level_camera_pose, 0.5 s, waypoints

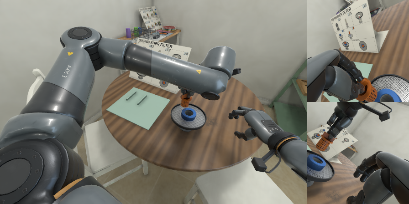R 299 365 294, -2 84 55, -4 -55 83, 42, tips 17 17 124, 26 76 125, 6 76 125, -13 40 67. L 148 333 438, -3 100 6, 34 6 -94, 0, tips 17 -39 123, 24 -56 124, 6 -55 124, -13 -42 57. Base. Head 32 41. Camera 528, 0 66 75, 100 0 0
R575591323498584555496445583042t500500500i500500500m500500500r500500500 L537583359497600506534506406000t500500500i500500500m500500500r500500500 B500500500 E500500

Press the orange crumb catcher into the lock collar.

R575591324498583555496445583043 L540588357497600506531506405000t504470484i499518492m500515492r500501500
